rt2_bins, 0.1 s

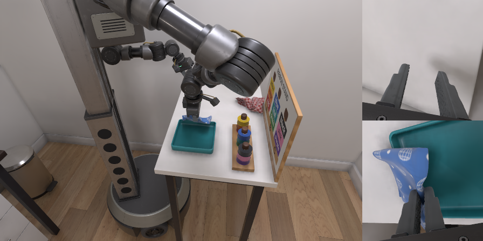R 291 -187 872, 9 24 -96, -36 -89 -26, 8. L 363 196 849, 46 -8 -88, -70 57 -42, 37. Base. Camera 121 -893 1451, 11 77 -63, 98 -19 -6

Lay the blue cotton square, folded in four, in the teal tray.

0 127 126 127 128 128 128 245 128 128 128 128 128 128 170 128 128 128
